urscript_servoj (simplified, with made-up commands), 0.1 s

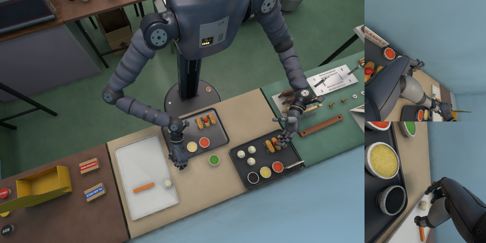R joints 21 54 -51 112 -2 -64 25, 515 -327 65, 27 -58 -77, 90 43 0, 41, tips 15 8 124, 15 85 125, 6 43 73, -10 41 63, -22 40 57. L joints 15 37 -19 93 109 -39 40, 570 152 222, 4 -99 9, -93 0 36, 96, tips 15 12 123, 21 -106 124, 4 -106 125, -13 -107 122, -28 -104 102. Torso joints 786. Base. Camera 620 -319 1041, -29 10 -95, 36 93 -1
right: servoj([0.3641, 0.9468, -0.8974, 1.9631, -0.0417, -1.1164, 0.4314])
right: rq_move(146)
right: set_thumb([0.015, 0.008, 0.124])
right: set_index([0.015, 0.085, 0.125])
right: set_middle([0.006, 0.043, 0.073])
right: set_ring([-0.010, 0.041, 0.063])
right: set_little([-0.022, 0.040, 0.057])
left: servoj([0.2660, 0.6477, -0.3247, 1.6149, 1.9084, -0.6856, 0.6973])
left: rq_move(0)
left: set_thumb([0.015, 0.012, 0.123])
left: set_index([0.021, -0.106, 0.124])
left: set_middle([0.004, -0.106, 0.125])
left: set_ring([-0.013, -0.107, 0.122])
left: set_little([-0.028, -0.104, 0.102])
set_torso([0.786])
set_base([0.000, 0.000, 0.0000])

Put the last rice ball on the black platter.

right: servoj([0.4407, 0.8881, -0.8562, 1.8313, 0.0116, -1.1598, 0.4147])
right: set_ring([-0.010, 0.041, 0.064])
right: set_little([-0.021, 0.039, 0.059])
